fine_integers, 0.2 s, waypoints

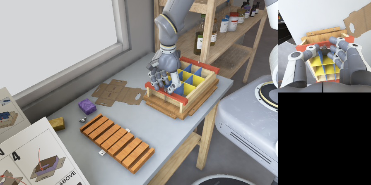R 451 106 121, 4 1 -100, 100 5 4, 32, tips 0 -28 176, 30 21 177, 0 27 178, -30 22 178. Camera -114 569 675, 67 -39 -62, -55 -84 -6
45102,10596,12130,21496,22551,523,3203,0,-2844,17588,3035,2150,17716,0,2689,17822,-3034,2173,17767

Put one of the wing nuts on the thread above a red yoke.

45110,10849,11968,21494,22559,493,2936,0,-2796,17636,3034,2210,17714,0,2538,17822,-3034,2121,17754
